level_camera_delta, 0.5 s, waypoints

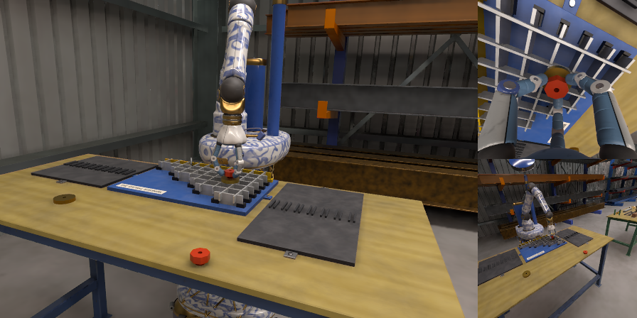R -17 279 993, 0 100 0, -50 0 -86, 36, tips 0 -26 146, 21 11 147, -24 15 147. Base. Camera 1207, 1 23 97, 100 -3 0

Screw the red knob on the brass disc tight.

R499500501501604499479t500532482i462479469m539476471 B500500500
